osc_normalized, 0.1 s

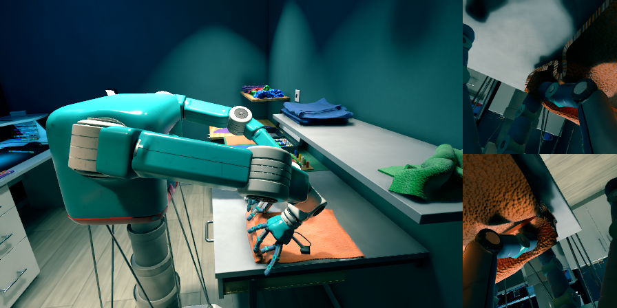R 369 -142 784, -68 1 -74, -71 -26 65, 2, tips 0 -13 120, 75 0 122, 0 3 124, -76 0 122. L 377 79 783, -67 1 -74, 71 -27 -65, 0, tips 0 8 120, 75 0 122, 0 -5 124, -76 0 122. Base. Camera 276 -725 1298, 4 94 -33, 100 -5 -3

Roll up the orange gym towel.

[-0.006, -0.001, 0.021, 0.000, 0.000, 0.000, 1.00, 0.000, 0.000, 0.000, 0.000, 0.000, 0.000, 0.000, 0.000, 0.000, 0.000, 0.000, 0.000, -0.001, 0.000, 0.020, 0.000, 0.000, 0.000, 1.00, 0.000, 0.000, 0.000, 0.000, 0.000, 0.000, 0.000, 0.000, 0.000, 0.000, 0.000, 0.000, 0.000, 0.000, 0.000]
